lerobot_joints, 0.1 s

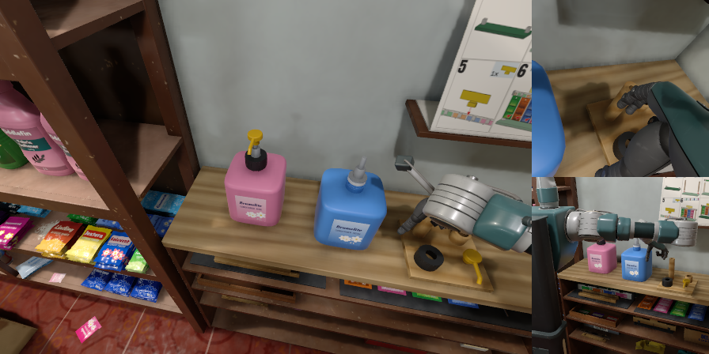R joints 64 78 -76 123 40 -82 110, 488 -345 160, 17 11 -98, 56 -83 1, 82, tips 15 -2 125, 24 96 125, 6 96 125, -10 40 66, -21 39 60. Torso joints 777. Base. Camera 134 -4 651, 71 1 -71, 1 -100 0
{"j1.pos": 64.0, "j2.pos": 77.9, "j3.pos": -76.4, "j4.pos": 122.8, "j5.pos": 39.5, "j6.pos": -82.0, "j7.pos": 110.4, "grip.pos": 86, "thumb_x.pos": 15.0, "thumb_y.pos": -1.6, "thumb_z.pos": 125.0, "index_x.pos": 23.7, "index_y.pos": 95.7, "index_z.pos": 125.2, "middle_x.pos": 6.2, "middle_y.pos": 96.0, "middle_z.pos": 125.4, "ring_x.pos": -10.0, "ring_y.pos": 40.3, "ring_z.pos": 66.1, "little_x.pos": -21.4, "little_y.pos": 39.0, "little_z.pos": 59.6, "t1.pos": 776.8, "forward.pos": 0.0, "left.pos": 0.0, "turn_left.pos": 0.0}

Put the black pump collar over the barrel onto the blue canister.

{"j1.pos": 60.4, "j2.pos": 79.7, "j3.pos": -78.8, "j4.pos": 120.0, "j5.pos": 37.4, "j6.pos": -79.8, "j7.pos": 107.4, "grip.pos": 88, "thumb_x.pos": 15.1, "thumb_y.pos": -3.0, "thumb_z.pos": 124.7, "index_x.pos": 23.7, "index_y.pos": 96.3, "index_z.pos": 124.9, "middle_x.pos": 6.2, "middle_y.pos": 96.7, "middle_z.pos": 125.4, "ring_x.pos": -10.1, "ring_y.pos": 40.6, "ring_z.pos": 66.3, "little_x.pos": -21.1, "little_y.pos": 39.0, "little_z.pos": 60.0, "t1.pos": 776.8, "forward.pos": -0.1, "left.pos": -0.1, "turn_left.pos": 0.0}
